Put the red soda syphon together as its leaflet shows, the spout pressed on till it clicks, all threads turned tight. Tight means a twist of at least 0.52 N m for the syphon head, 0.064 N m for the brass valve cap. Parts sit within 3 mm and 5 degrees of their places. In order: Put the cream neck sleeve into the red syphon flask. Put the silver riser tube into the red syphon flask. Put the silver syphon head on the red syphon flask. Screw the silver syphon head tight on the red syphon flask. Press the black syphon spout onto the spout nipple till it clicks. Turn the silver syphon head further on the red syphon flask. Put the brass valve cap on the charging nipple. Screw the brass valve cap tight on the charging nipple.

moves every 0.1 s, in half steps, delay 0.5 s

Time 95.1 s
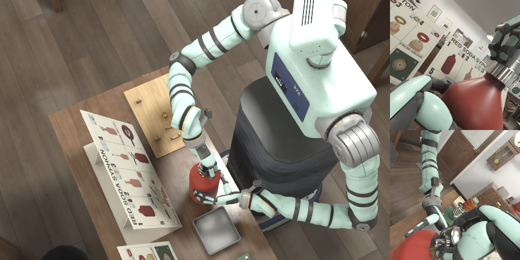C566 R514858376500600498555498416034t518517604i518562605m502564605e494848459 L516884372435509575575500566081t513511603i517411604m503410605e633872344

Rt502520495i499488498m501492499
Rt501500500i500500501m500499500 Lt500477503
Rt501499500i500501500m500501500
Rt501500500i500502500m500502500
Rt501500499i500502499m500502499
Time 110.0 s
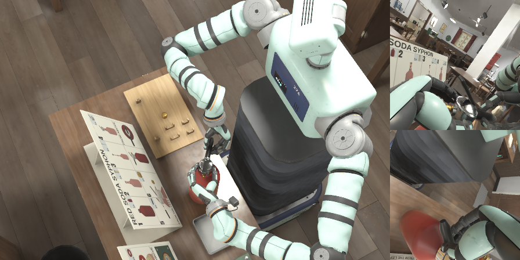C566 R516855390455578457589542484009t515527604i518549606m504549605e487841468 L512856374516518597599500484035t513485604i518438605m504436606e587816302

R498498499 L506498510
R501500505t500520492i499483493m499492497 L504498505t501477494i499515496m500509497
R501500505t501507498i500494498m500497499 L502498504t500492499i500505499m500503499
Rt501500500i499501500m501500500 Lt500501500i500499500m500499500
Rt501500500i499502500m501502500 Lt500502500i500499500m500499500
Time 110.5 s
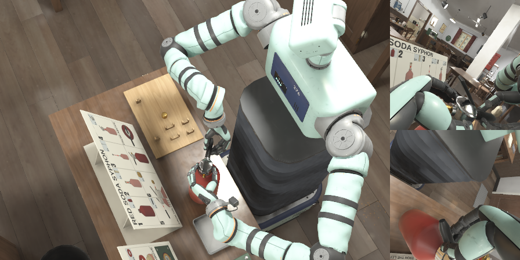C566 R516855389455578457589542484009t515527604i518549606m505549605e487841468 L512856374516518597599500483035t513485604i518438605m503436605e587816302

Rt501499500i499502500m500502500 Lt500502500i500499500m500499500
Ri499503500m500503500 Lt500502500i500499500m500498500
Rt500495500i499507500m500507500 Lt500506500i500495500m500495500
Rt499491500i500510500m500509500 Lt499510500i500488500m500489500
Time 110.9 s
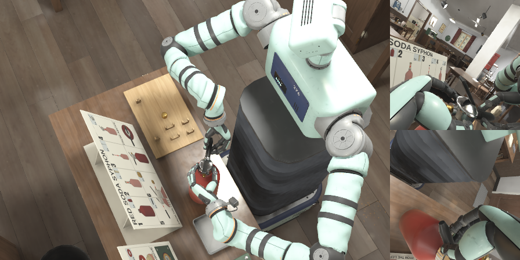C566 R516855390455578456589543484012t514525604i519549606m504549605e487841468 L513856374517517597599500483038t514486604i518436605m503435605e587816302

Rt499493500i500507499m499507500 Lt499513500i500486500m500487500
Rt499498500 Lt499509500i500491500m500492500
Rt499501500
hold
hold
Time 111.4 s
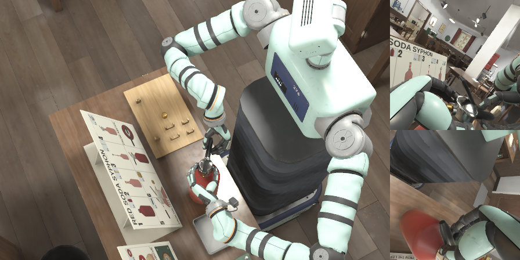C566 R516856390455578456589543484021t515522604i518555606m505555605e487841469 L513856374517517597598500483046t514490604i518432605m503431606e587817302

hold
hold
hold
L502498504
hold
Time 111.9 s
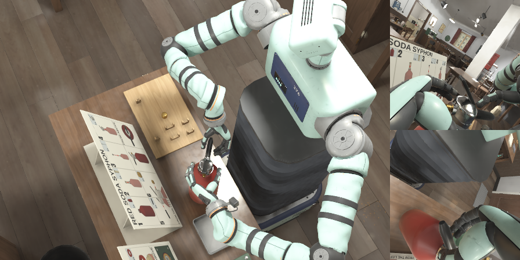C566 R516856390455578456589543484029t513518604i518560605m504560605e487841468 L513856374517517597598500483068t512501604i518420605m503421606e587817302

hold
L501496503
hold
R502492504 L500498500t500501500i500499500m500499500
R510468510 L498498480
R518444517502498501500t500497500i500503500m500503500 L494496458t500502500i500498500m500498500
R519430515510488503500t500495500i500505500m500505500 L492496447i500499500
R513424510517476507500t500497500i500503500m500503500 L492498447t500502500i500498500m500498500
R505432499528462512500t500493500i500507500m500506500 L492498447i500499500
R497442489536450514500t500497500i500502500m500502500 L492496447t500501500i500498500m500498500
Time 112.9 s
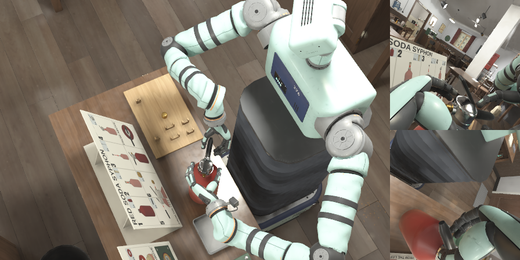C566 R517854390455578456589543484029t513518604i518560605m504560605e486840468 L513856373517517597598500483069t512502604i518420605m503420606e587816302

R494450487538444515500t500493500i500507500m500507500e501392445 L493496448
R495456488537442517500t500490500i500509500m500510500 L492496449t500502500i500498500m500498500
R495460488533442515500 L491498448
R495464488532442512500 L492498454
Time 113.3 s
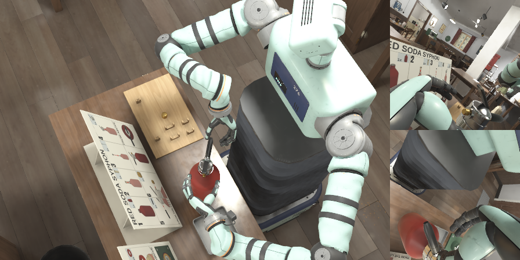C566 R520839393457580458588547500037t513515604i518564605m504564605e482822459 L510856361517517597598500483073t512504604i518418605m503418606e588815302

R495468488532440512500t500498500 L496496475
R495474488531438511500
R495480488529438510500 L501496503
R494484490527438509500
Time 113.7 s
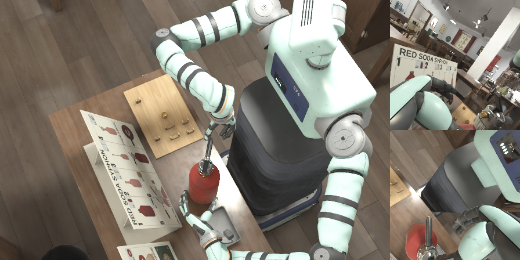C566 R519829389464587465571550550056t513506604i518573605m504574606e484798448 L508856348517517597598500483077t512506604i518415605m503416606e586814302

R494488490527436506500
R494492487525436505500e550452473
R494498487523434504500e544464477
R495504488522434501500e538472483
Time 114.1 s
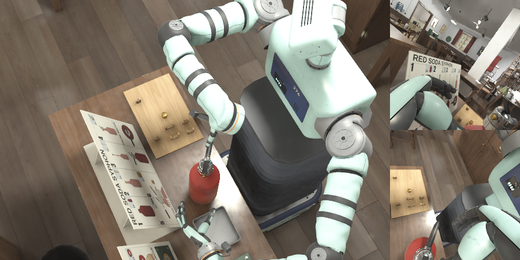C566 R517824386472592473535536587062t513502604i518576605m504577605e493777440 L507856343517517597598500483078t512506604i518415605m503416606e586815302

R495508488521434500500
R495512488519432499500
R494514490517432498500
R494522490515432497500
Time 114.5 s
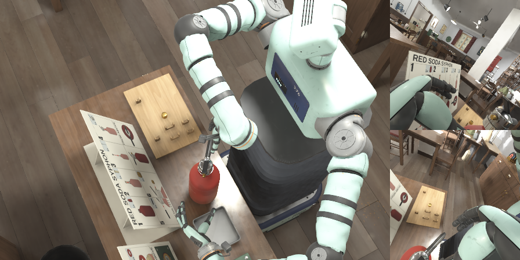C566 R516822383480596481487517598062t513502604i518576605m504577605e504765434 L507856343517517597598500483078t512506604i518415605m503416606e585815302

R494528490514432496500
R495532488515434495500
R494534487513434494500e476520505
R495534488509438492500
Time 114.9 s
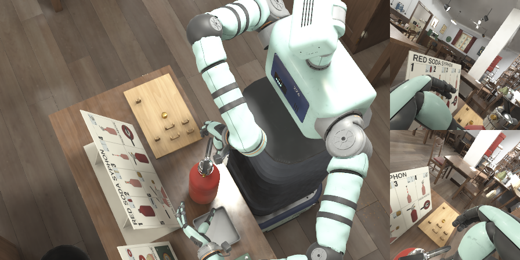C566 R515825380489599488439502580062t513502604i518576605m504577605e510761432 L507856343517517597598500483078t512506604i518415605m503416606e586815302

R498520496506462494500
R501506503501488498500
hold
R503496502500500500500
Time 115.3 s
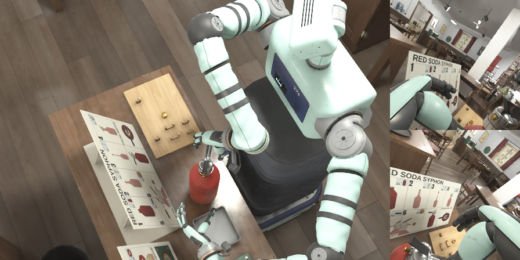C566 R514832377496600497408498539062t513502604i518576605m504577605e507763432 L507856343517517597598500483078t512506604i518415605m503416606e585815302

R501496503
hold
hold
hold
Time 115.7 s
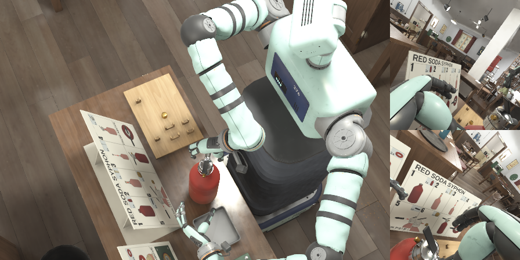C566 R513837376500600500401500515062t513502604i518576605m504577605e505764433 L507856343517517597598500483078t512506604i518415605m503416606e585815302

hold
R501496505
hold
hold
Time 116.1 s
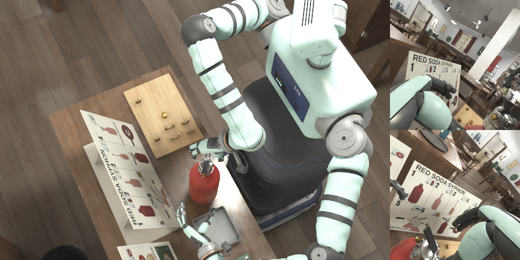C566 R513837376500600501401500515062t513502604i518576605m504577605e505764433 L507856343517517597598500483078t512506604i518415605m503416606e585815302

hold
R499524502
R498550499
R501554498498502499500
R502550501t500501500m500499500
R501548503
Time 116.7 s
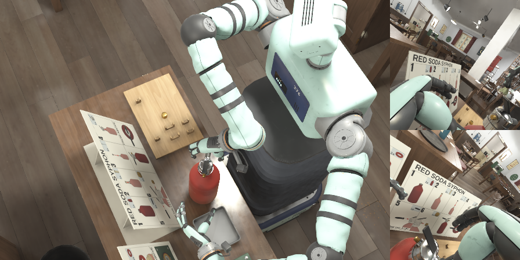C566 R513836376500600501401500515062t513502604i518576605m504577605e505764433 L507856343517517597598500483078t512506604i518415605m503416606e585815303

R501544505t500503500i500498500m500497500
R501536505t500506500i500495500m500498499
R501526503t500502500i500498500m500498500
R501514503
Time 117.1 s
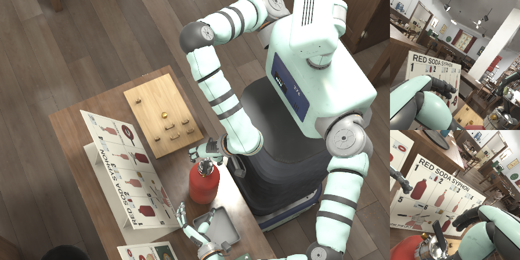C566 R513847375500600500401500516062t513502604i518576605m504577605e504772430 L507856343517517597598500483078t512506604i518415605m503416606e585815302

R501502503
hold
Rt500503500i500496500m500497500
Rt500505500i500494500m500495500
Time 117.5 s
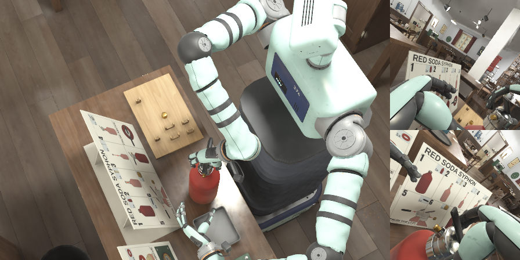C566 R513856375501600500401500516055t513506604i518573605m504574605e503777427 L507856343517517597598500483078t512506604i518415605m503416606e585815302

Rt500505500i500494500m500495500
Rt500505500i500495500m500495500
Rt500505500i500495500m500495500
Ri500495500m500495500
Rt500504500i500498500m500495500
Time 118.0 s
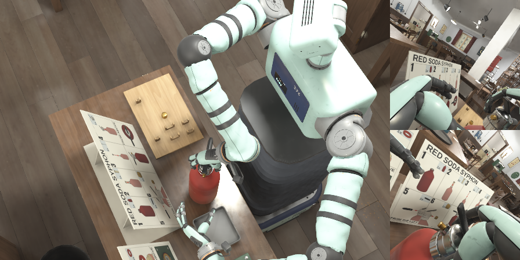C566 R513858375500600500401500516053t513507604i518571605m504572605e503778427 L507856343517517597598500483078t512506604i518415605m503416606e585815302

Rt500505500i500497500m500498500
Rt501516497i500490498m500495498
Rt502527493i499483496m500492497
Rt502529492i499481496m500490497
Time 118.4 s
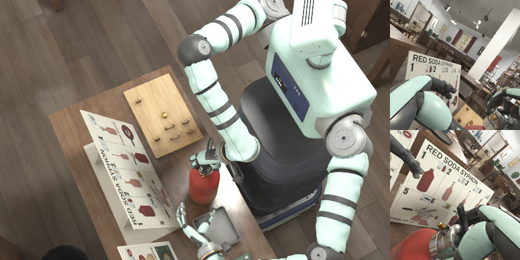C566 R513858375500600500401500516040t513512605i518565605m504565606e503778427 L507856343517517597598500483078t512506604i518415605m503416606e585815303

Rt502530491i499480495m500488497
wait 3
R501494503
R501492503500504500500e498506499
R501492503500532500500e506512490
R500492504498562499500e514518480
R502492504497572501500e517524475
R503494502500574500500
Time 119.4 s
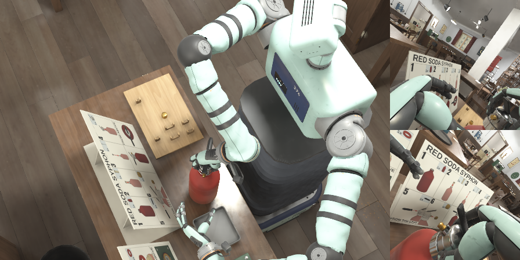C566 R513858375500600500401500516036t513515605i518563605m503564605e503778427 L507856343517517597598500483078t512506604i518415605m503416606e585815302

R501492503500576500500
R500494504500574500500
R500494504500574500500
R500492504499574502500
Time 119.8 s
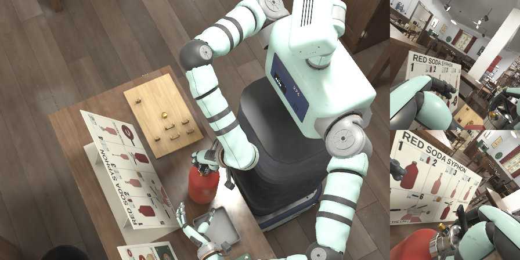C566 R512857375500600500415500552036t513515605i518563605m503564605e505782424 L507856343517517597598500483078t512506604i518415605m503416606e586815302

R502494504497574501500
R502494504498574499500
R501494505500574500500e482540508
R501494505500574500500
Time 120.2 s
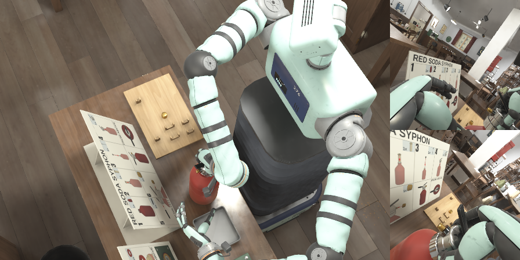C566 R512857375500600501458500591036t513515605i518562605m503564605e507787420 L507856343517517597598500483078t512506604i518415605m503416606e585815302

R501494505500574500500
R500494504499574502500
R501494505498574499500
R503494506498570499500
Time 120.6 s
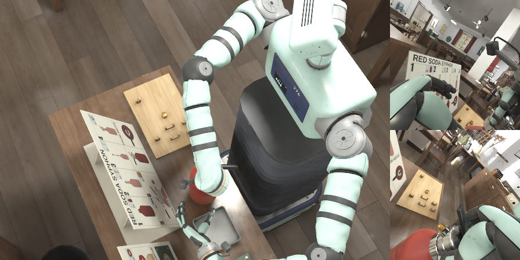C566 R513857375500600500515500599036t513515605i518562605m503564605e504795421 L507856343517517597598500483078t512506604i518415605m503416606e586815302

R501496505500544500500
R501500505
hold
hold
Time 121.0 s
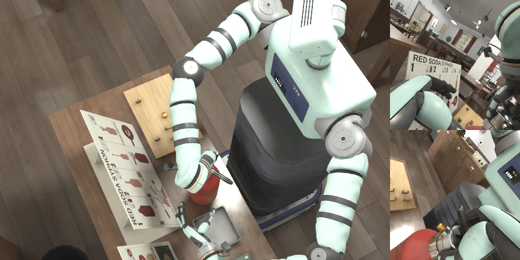C566 R513857376500600500567500574036t513515605i518562605m503564605e497804428 L507856343517517597598500483078t512506604i518415605m503416606e586815302

hold
hold
Rt501523494i500486496m501492498
R501498503499500502500t500508499i500495499m500497500
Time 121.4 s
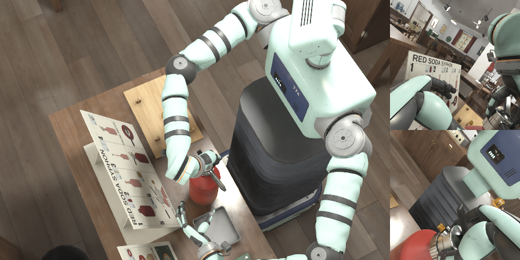C566 R513858376501600500580499560036t513515605i518562605m503564605e494809431 L507856343517517597598500483078t512506604i518415605m503416606e586815302

Rt500499500i500501500m500501500
Rt500499500i500501500
Rt500498500i500501500m500502500
Rt500498500i500502500m500502500
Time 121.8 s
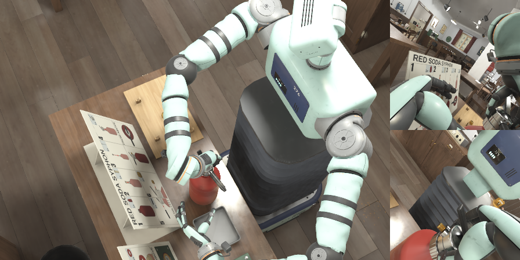C566 R513858376500600500580500560037t512514605i518563605m503564605e494809431 L507856343517517597598500483078t512506604i518415605m503416606e586815302

Rt500494500i500505500m500506500
Rt500491500i500512500m500511500
Rt500492500i500510500m501509500
Ri500505500m501504500
R502492504
R502468504
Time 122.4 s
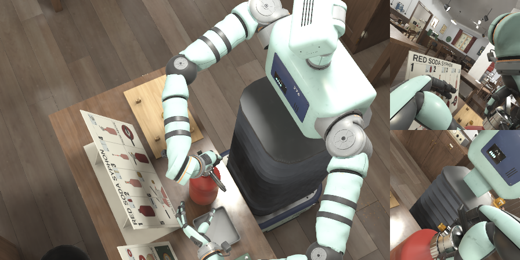C566 R512858376500600500580500560044t512510605i518567605m503568605e494808431 L507856343517517597598500483078t512506604i518415605m503416606e585815302

R500440504t500501500
R499426506t501504500i500497500m500498500
R496426514t500501500i500498500
R483438541501496498500t500503500i500496500m500495500e478470534
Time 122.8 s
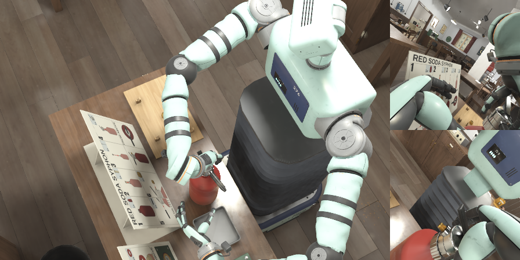C566 R513857376500600500580500560060t512503605i518576605m503576605e494808431 L507856343517517597598500483078t512506604i518415605m503416606e586815302

R466456571501494498500t500506500i500495500m500495500
R453482593501494498500t500509500m500495500
R448504606501492498500t500503500i500495500m500495500
R449518609503492499500t500503500i500495500m500495500
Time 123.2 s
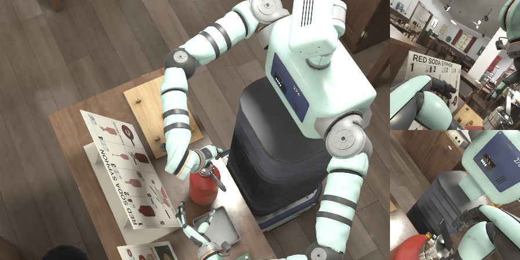C566 R512843377500600500580500560057t513505605i518574605m504574605e493799433 L507856343517517597598500483078t512506604i518415605m503416606e586815302

R450524607503490499500t500500499i500499500m500499500
R449530604502490501500t501509499i500495500m500498500
R450538603502490501500t500501500i500498500m500498500
R452548599503490499500t500504500i500496500e490510585
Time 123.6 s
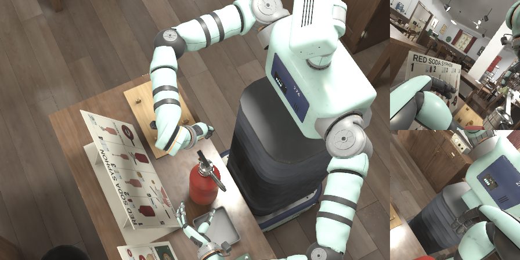C566 R502838395500600499577500564045t513511605i518568605m504568605e483796450 L507856343517517597598500483078t512506604i518415605m503416606e586815302

R454560596503488499500t500499500i500501500
R457572586502488501500i500501500
R462580577500488500500t500499500
R469592565500488500500
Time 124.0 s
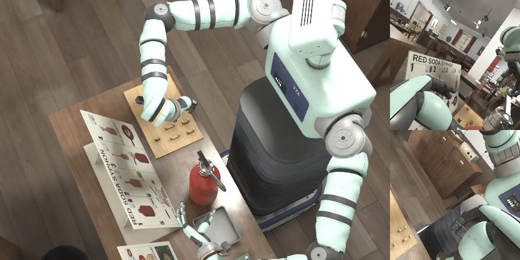C566 R491845418500600499572501569036t513516604i518564606m504565605e478796472 L507856343517517597598500483078t512506604i518415605m503416606e586815302

R476600553501488503500
R481606540501486503500
R488612528499488502500
R495614513499488502500
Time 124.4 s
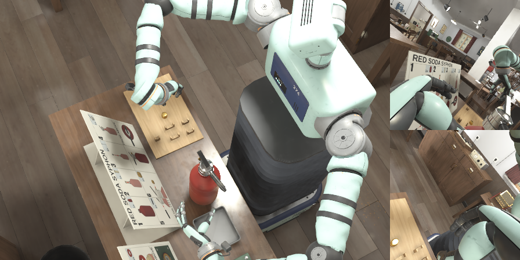C566 R481861437501600499566500575037t513515604i518564606m504564605e477800486 L507856343517517597598500483078t512506604i518415605m503416606e586815302

R499606506501490503500
R502564504499494502500
hold
hold
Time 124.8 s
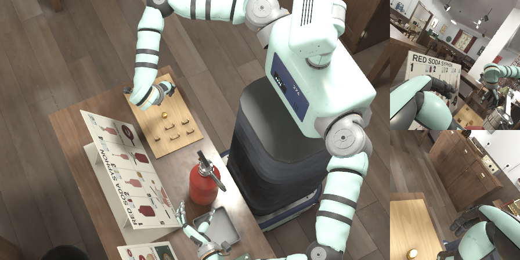C566 R477885446501600500558500581037t513515604i518564606m504564605e478811489 L507856343517517597598500483078t512506604i518415605m503416606e586815302

hold
R502498501
hold
R501498498
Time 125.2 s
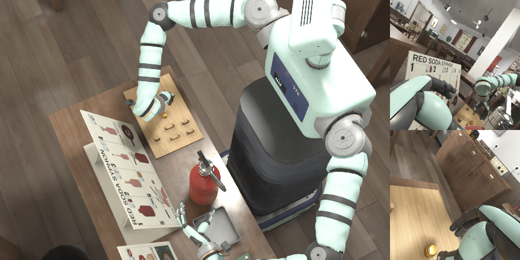C566 R477901447501600500554500584037t513515604i518564606m504564605e479820486 L507856343517517597598500483078t512506604i518415605m503416606e586815302

R501498498
hold
hold
R501524503
R498548503502500501500
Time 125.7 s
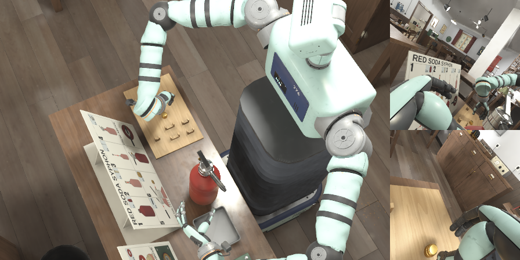C566 R477901446500600500554500584037t513515604i518564606m504564605e479820486 L507856343517517597598500483078t512506604i518415605m503416606e586815302

R501546503e510538487
R502534501
R501528503
R501524503
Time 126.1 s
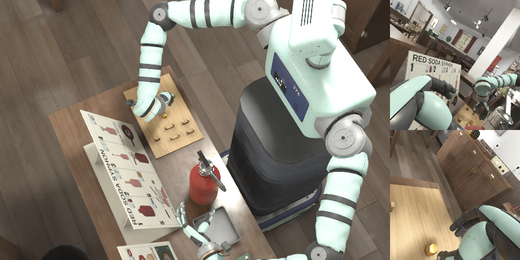C566 R477903446500600500554500584037t513515604i518564606m504564605e479822485 L507856343517517597598500483078t512506604i518415605m503416606e586815302

R503512502
R502502501
hold
Rt500503500i500497500m500497500
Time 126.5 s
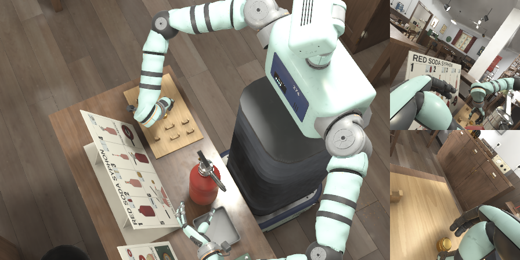C566 R476912446500600501554499584037t513515604i518564606m504564605e481828483 L507856343517517597598500483078t512506604i518415605m503416606e586815302

Rt500505500i500495500m500495500
Ri500494500m500495500
Rt500504500i500494500m500495500
Rt500504500i500494500m500495500
Ri500494500m500495500
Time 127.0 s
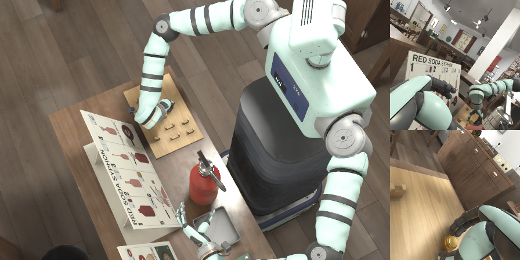C566 R476914446500600500554500584036t513515604i518564606m504563605e481830482 L507856343517517597598500483078t512506604i518415605m503416606e586815302

Rt500504500i500494500m500495500
Rt500504500i500494500m500495500
Rt500502500i500494500m500495500
Rt500503499i500497499m500499499
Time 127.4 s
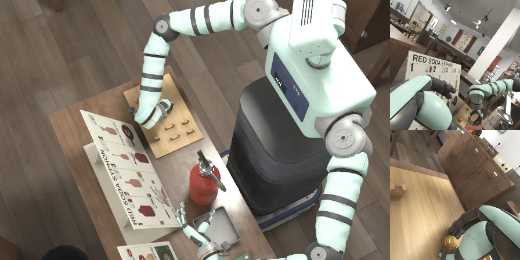C566 R476914446500600500554500584024t513520604i518556606m504557605e481830482 L507856343517517597598500483078t512506604i518415605m503416606e586815302

Rt500510497i499494497m500498498
Rt501517495i499491496m500497498
Rt501517495i499490496m500495498
Rt502516495m500494498
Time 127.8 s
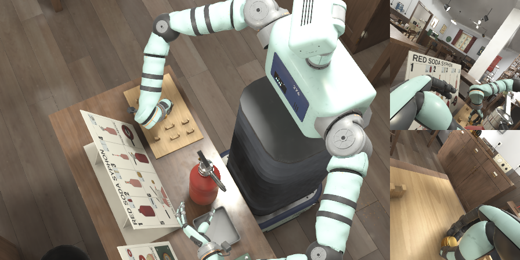C566 R476914446500600500554500584017t513522605i518551606m504552606e481830482 L507856343517517597598500483078t512506604i518415605m503416606e586815302

Rt501510498i500493498m500495499
hold
hold
R502466501t500511497m501496498
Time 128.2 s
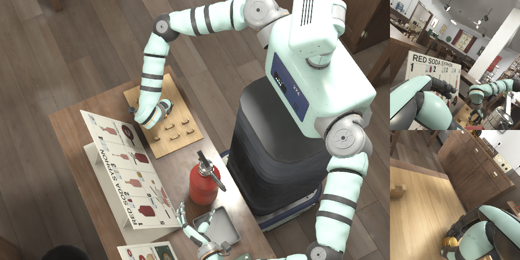C566 R476914446500600500554500584014t513525604i518550605m503552605e481830482 L507856343517517597598500483078t512506604i518415605m503416606e586815302

R504434498498496499500
R511426481484484491500m501495498
R520430461470472485500t501513496i499492497
R526436448460462481500t501515495i499491496m500494497
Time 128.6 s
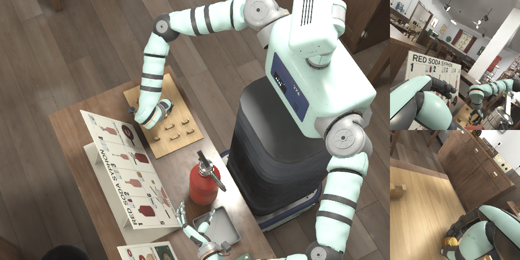C566 R476914446500600500554500584014t513524605i518549605m503552606e481830482 L507856343517517597598500483078t512506604i518415605m503416606e586815302

R530442444454456480500
R530444441449456484500
R531446439445458487500
R531448439443460490500
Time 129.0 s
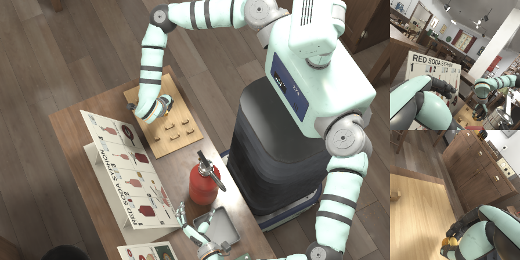C566 R479900441506599488544508589014t513524604i518549605m504552606e479820487 L507856343517517597598500483078t512506604i518415605m503416606e586815302

R531448439441462494500
R531448439438464496500e510522531
R531448439436468500500
R532448437434474503500
